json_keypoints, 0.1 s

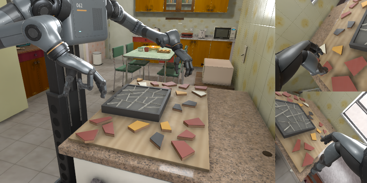R 397 -333 177, -1 -1 -100, 80 59 -1, 96, tips 17 -13 122, 29 106 123, 6 107 125, -13 40 67. L 510 317 109, 0 0 -100, -96 29 0, 49, tips 17 -14 124, 26 -79 125, 6 -79 125, -13 -40 66. Base. Camera 846 -752 414, -47 80 -36, 86 51 2
{"right": {"points": [398.0, -331.4, 296.7, 350.4, -367.2, 177.5, 443.8, -298.4, 176.0], "thumb": [16.8, -12.9, 121.9], "index": [29.1, 106.0, 123.5], "middle": [5.6, 107.1, 124.6], "ring": [-13.1, 40.0, 66.7]}, "left": {"points": [509.4, 316.8, 229.0, 476.7, 327.0, 108.9, 542.9, 307.1, 109.1], "thumb": [17.2, -13.6, 123.6], "index": [26.5, -79.1, 124.8], "middle": [5.6, -79.3, 124.7], "ring": [-13.1, -40.0, 66.3]}, "base": [0.0, 0.0, 0.000]}

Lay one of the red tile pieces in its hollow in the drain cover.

{"right": {"points": [397.9, -331.6, 296.7, 350.4, -367.4, 177.4, 443.7, -298.5, 176.0], "thumb": [16.8, -12.7, 121.9], "index": [29.1, 105.9, 123.5], "middle": [5.6, 107.0, 124.6], "ring": [-12.9, 40.0, 66.4]}, "left": {"points": [513.6, 332.1, 199.9, 479.9, 338.6, 79.5, 549.2, 324.2, 80.2], "thumb": [17.1, -12.7, 123.1], "index": [26.5, -80.3, 124.8], "middle": [5.6, -80.6, 124.7], "ring": [-13.0, -40.0, 66.0]}, "base": [-0.1, 0.0, -0.001]}
